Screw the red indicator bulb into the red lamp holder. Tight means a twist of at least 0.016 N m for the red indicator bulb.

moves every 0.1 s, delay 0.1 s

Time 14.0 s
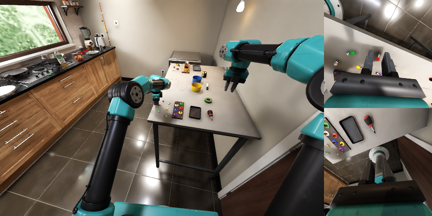C540 R592584385500600500594500466021 L488646435500600500498500600023

L500501500
R500500500500499500500
hold
hold
L499504502500499500497
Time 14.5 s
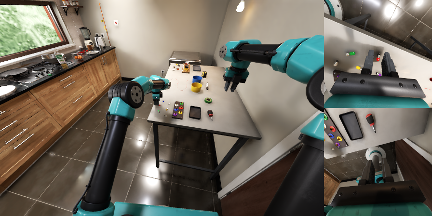C540 R592584385500600500596500471021 L488646435500600500498500600023

L498508504
L498512503500499500497
L499511501
L500509500
L500506500
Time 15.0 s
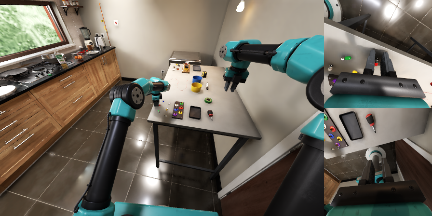C540 R592584385500600500596500471021 L487651436500600500496500600017

hold
L500501500
L500500500500500500497
hold
L500500500500500500497
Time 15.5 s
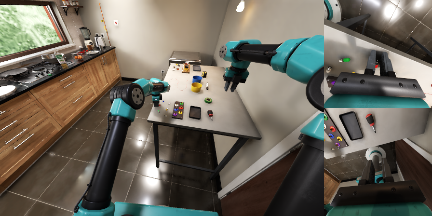C540 R592584385500600500596500471021 L487652436500600500496500600014

hold
L500500500500500500497
hold
hold
hold
L500500500500500500497
